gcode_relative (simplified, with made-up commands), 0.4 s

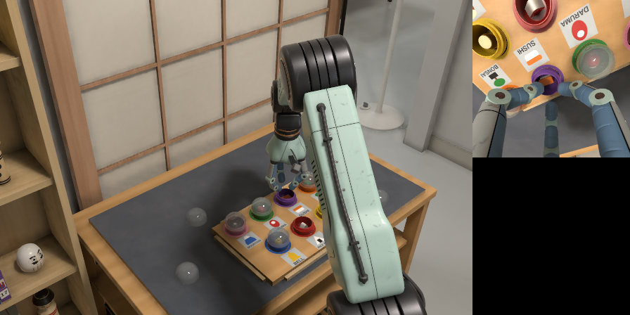R -332 -468 87, -3 -1 -100, 50 -87 -1, 24, tips 0 -20 146, 17 9 146, -18 11 146. Base. Camera 386 196 861, -52 -62 -58, -76 64 0

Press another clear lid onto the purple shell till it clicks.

G91 G1 X3.6 Y-1.8 Z5.9 A0.0 B0.0 C0.0 S30.9
M100 (thumb) 0.0 -6.3 0.0
M100 (index) 5.9 3.8 0.1
M100 (middle) -4.7 3.1 -0.2
